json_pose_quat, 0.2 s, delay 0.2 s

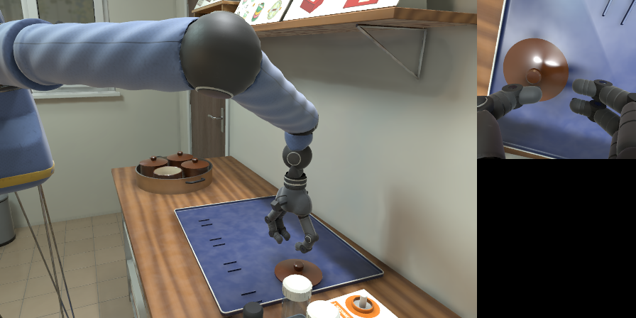R 626 -634 78, -1 0 -100, 6 100 0, 39, tips 0 -31 158, 15 30 160, -15 30 160. Base. Camera -81 -1188 599, 64 71 -29, 74 -67 2
{"arm": {"position": [0.626, -0.634, 0.078], "rotation": [0.003, -0.032, -0.999, -0.001], "gripper": 0.039, "thumb": [0.000, -0.031, 0.158], "index": [0.015, 0.030, 0.160], "middle": [-0.015, 0.030, 0.160]}, "base": [0.000, 0.000, 0.000]}

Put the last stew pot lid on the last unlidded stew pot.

{"arm": {"position": [0.614, -0.675, 0.074], "rotation": [0.002, -0.032, -0.999, 0.002], "index": [0.015, 0.031, 0.160]}}
